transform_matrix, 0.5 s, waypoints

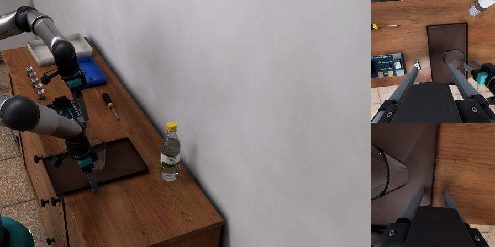R 362 -299 21, 21 1 -98, -1 -100 -1, 50. L 394 -111 183, 17 -5 -98, 0 -100 5, 80. Camera 19 -1542 1160, 39 72 -57, 89 -45 5
right matrix: 0.978 -0.006 0.208 0.362 -0.007 -1.000 0.006 -0.299 0.208 -0.007 -0.978 0.021; gripper: 0.050
left matrix: 0.986 -0.003 0.169 0.394 0.006 -0.999 -0.052 -0.111 0.169 0.052 -0.984 0.183; gripper: 0.080

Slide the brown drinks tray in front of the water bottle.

right matrix: 0.978 0.002 0.208 0.361 0.001 -1.000 0.008 -0.299 0.208 -0.007 -0.978 0.021; gripper: 0.001
left matrix: 0.986 -0.003 0.169 0.394 0.006 -0.999 -0.052 -0.110 0.169 0.052 -0.984 0.183
